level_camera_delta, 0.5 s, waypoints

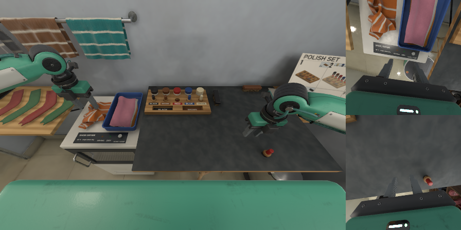R 339 444 244, 0 100 0, 100 0 1, 36. L -380 383 349, 0 100 0, 100 0 0, 58. Base. Head 0 52. Camera 1392, 0 79 61, 100 0 0

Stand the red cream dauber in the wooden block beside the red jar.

R592520440500500500500 B500500500
